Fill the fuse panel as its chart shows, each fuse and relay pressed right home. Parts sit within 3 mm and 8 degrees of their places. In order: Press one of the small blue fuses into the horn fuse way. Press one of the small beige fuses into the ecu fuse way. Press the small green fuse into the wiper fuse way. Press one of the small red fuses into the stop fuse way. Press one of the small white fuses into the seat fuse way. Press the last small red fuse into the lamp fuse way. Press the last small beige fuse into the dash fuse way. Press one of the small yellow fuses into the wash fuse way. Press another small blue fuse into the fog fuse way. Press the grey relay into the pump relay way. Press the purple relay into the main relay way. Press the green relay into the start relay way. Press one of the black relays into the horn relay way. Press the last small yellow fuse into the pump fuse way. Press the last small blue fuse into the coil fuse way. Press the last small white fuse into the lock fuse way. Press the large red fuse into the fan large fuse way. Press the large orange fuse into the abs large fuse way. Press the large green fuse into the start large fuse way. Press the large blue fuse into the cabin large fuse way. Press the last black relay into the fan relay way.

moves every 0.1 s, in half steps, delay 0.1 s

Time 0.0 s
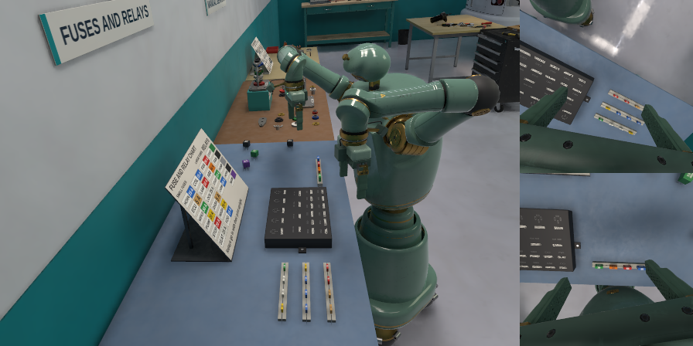C528 R519628576500600500483500599110e522581648 L549631464501600501518501402110e621575467

hold
L501498498
L504498489501494503500
R502498501 L508496473502486507500e517518489
L511494453503476510500e525534479
L517498436505468510500e529546472
L521506425507460511500e531558469
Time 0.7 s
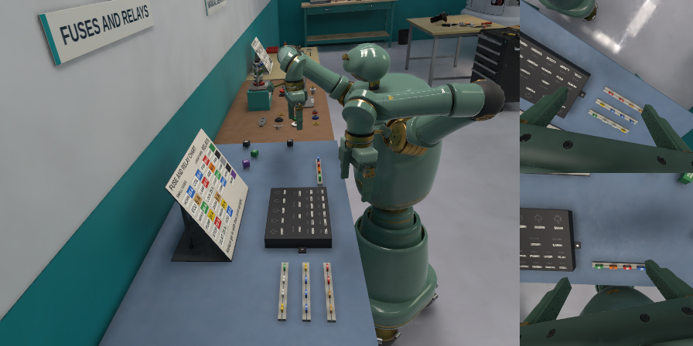C528 R519628576500600500483500599110e522581648 L550631458496600502528503404110e624579464

L523514415508454512500e530568466
L523528410511450510500e522578463
L520542411512448507500e510588461
L512556417516448504500e496598460
L500568425515448499500e478600462
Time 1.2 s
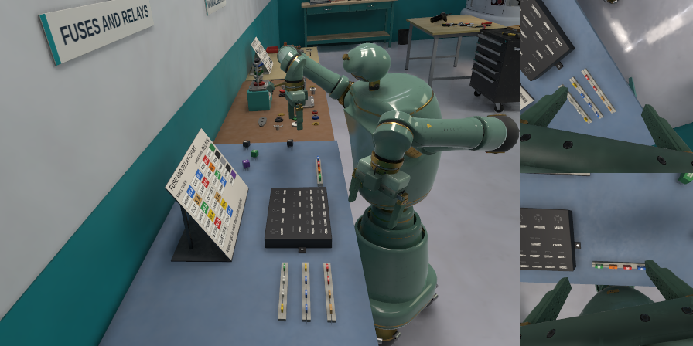C528 R520628576500600500483500599110e522581648 L555637435485598508565516425110e631598454

L485574437515452495500e462590469
L469572452512456492500e444578473
L456564464509460486500e430568476
L448550474504466484500e419554483
Re502498501 L442536483497470484500e418536491
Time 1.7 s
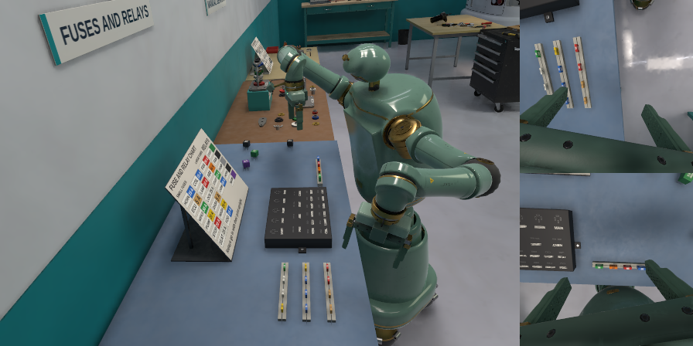C528 R519628576500600500483500599110e522581648 L549655420485598514590519462110e618621446

L441520487493474485500e420518496
L444502490490476486500e423506501
L452494493488480487500e437494504
L460488494486484491500
L470482495489486494500
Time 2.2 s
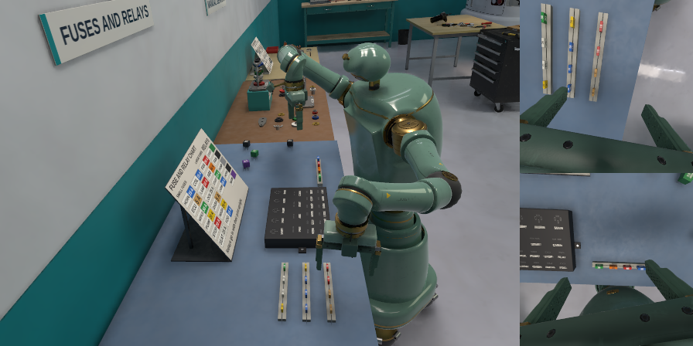C528 R519628576500600500483500599110e522581648 L534660417497600507599504484110e597626446

L480486497493490495500
L490492498494496498500
L498496499
hold
hold
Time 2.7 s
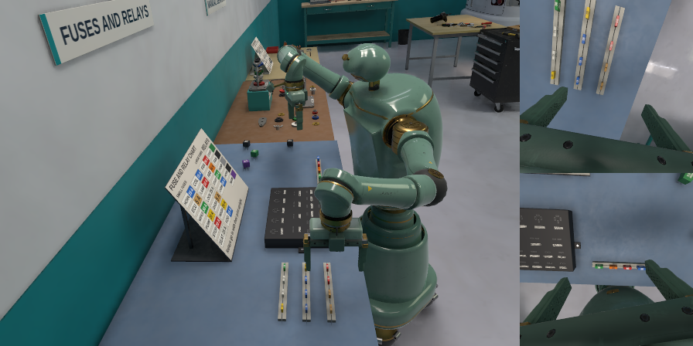C528 R519628576500600500483500599110e522581648 L529657416500600500600500491110e591624447

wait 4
L502498501
hold
hold
L486516508500500500460
L471534515500500500460
L456552522500500500460
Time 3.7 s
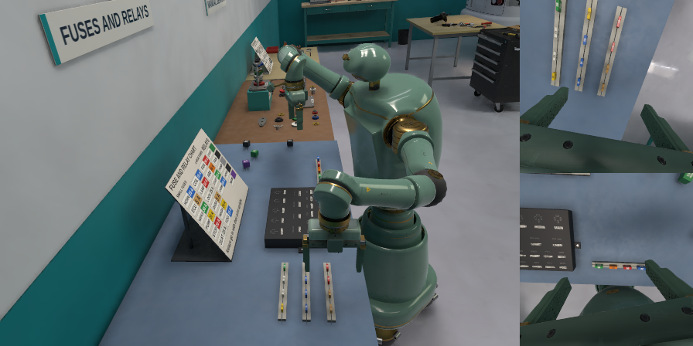C528 R520628576500600500483500599110e522581648 L527659417500600500600500491092e590625447

L445564527500500500460
L445570529500500500460
L450570526499500502484
L468558516
L486542508
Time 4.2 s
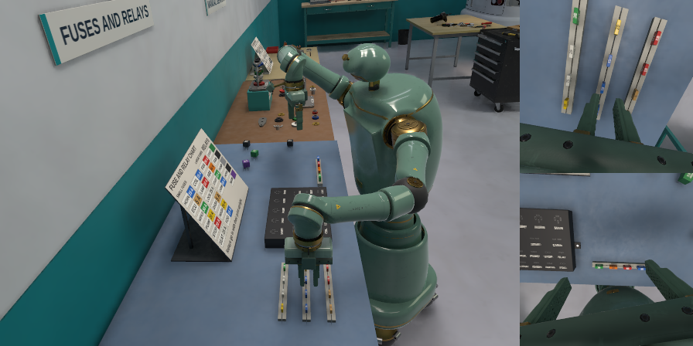C528 R519628576500600500483500599110e522581648 L513679424500600500600500491022e580632450

L497520503
hold
hold
L500514500
L499528502500500500494
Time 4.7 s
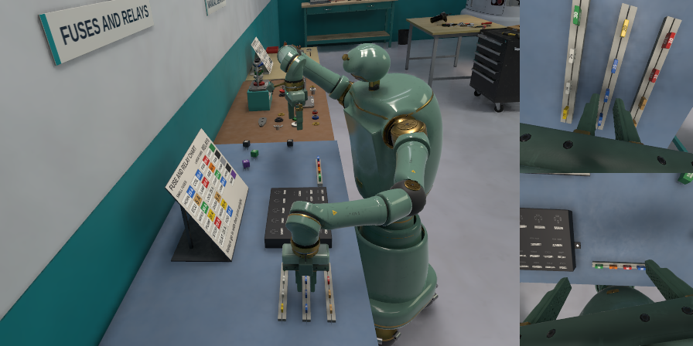C528 R519628576500600500483500599110e522581648 L513682424500600500600500491022e580634450

L501524503
L502510501
L502502501
L500500500
L500500500500500500484
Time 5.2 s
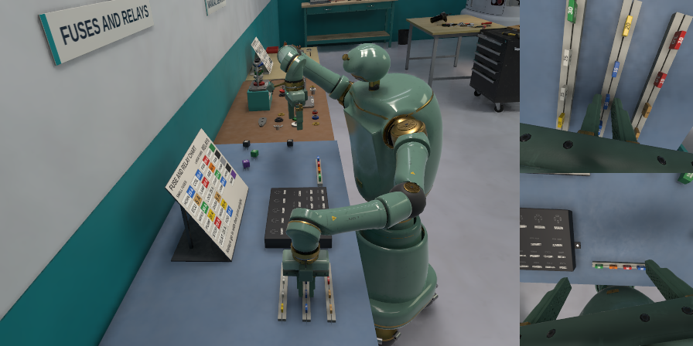C528 R519628576500600500483500599110e522581648 L513686424500600500600500491016e580635450

hold
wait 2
L502496501
L502488501
L501478503
L501458509
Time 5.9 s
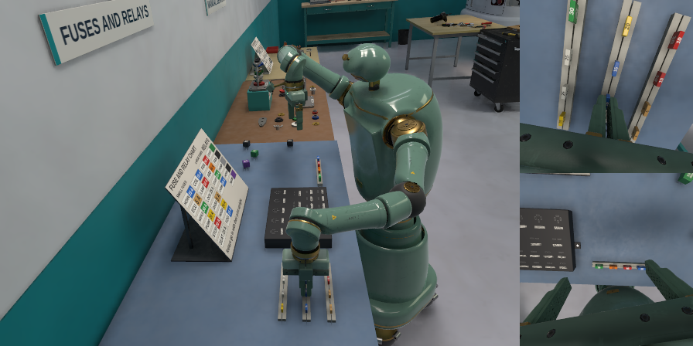C528 R519628576500600500483500599110e522581648 L513684424500600500600500491004e581635450

L503440520
L507444550
L511460581
L511476596
L513486603
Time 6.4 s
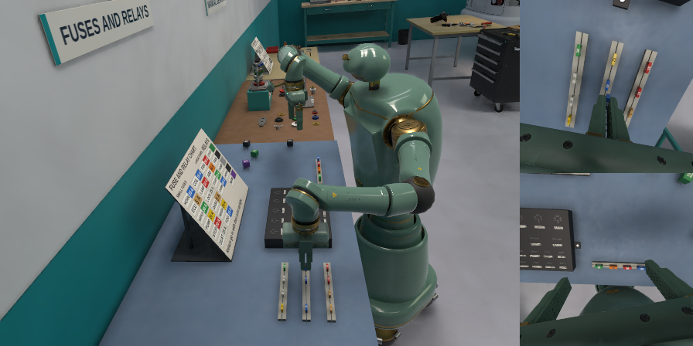C528 R519628576500600500483500599110e522581648 L514673437499600499600501491004e585631449

L512492605
L512492605
L512492605
L512494605
L512498600
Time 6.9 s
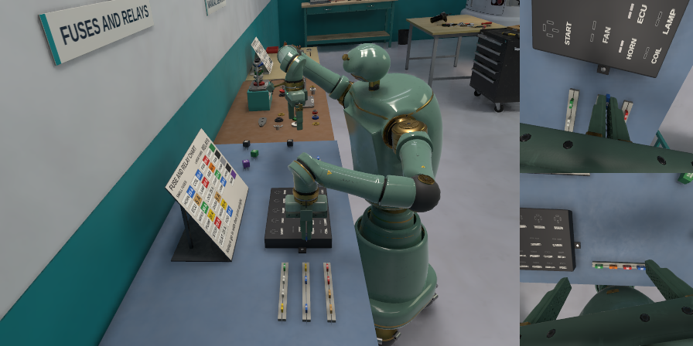C528 R519628576500600500483500599110e522581648 L518670467500600499600500491004e587629448

L512504590
L508518558
L503528527
L501522509
hold
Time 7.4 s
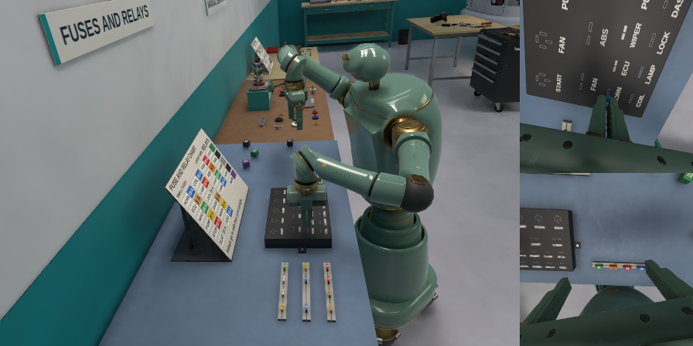C528 R519628576500600500483500599110e522581648 L520674481500600500600500491004e584630449

hold
hold
hold
L504504501
L504508500498502499500
L504508500
